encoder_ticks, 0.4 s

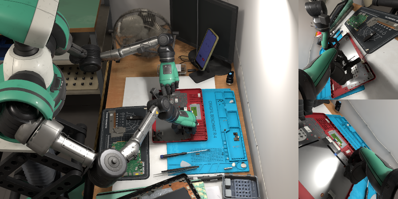R joints 63 20 -78 88 27 -64 56, 545 38 8, 1 1 -100, 96 29 1, 1, tips 18 35 106, 18 59 108, 7 44 74, -10 40 66, -21 39 60. L joints 30 26 -7 92 64 -101 -74, 483 214 52, 4 2 -100, 3 100 2, 6, tips 17 -32 106, 18 -61 108, 7 -45 63, -10 -43 56, -22 -42 51. Torso joints 226. Base. Camera 446 -1099 1246, -2 73 -68, 100 -3 -6
2763,2274,1162,3044,2354,1323,2686,1,18,35,106,18,59,108,7,44,74,-10,40,66,-21,39,60,2395,2339,1965,3097,2780,894,1207,6,17,-32,106,18,-61,108,7,-45,63,-10,-43,56,-22,-42,51,226,0,0,2048

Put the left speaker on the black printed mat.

2762,2272,1160,3038,2356,1324,2684,2,17,35,106,17,62,110,7,44,74,-10,40,66,-21,39,60,2258,2396,1978,3279,2826,928,1288,0,17,-37,104,19,-55,105,7,-45,63,-10,-43,56,-22,-42,51,225,0,0,2048
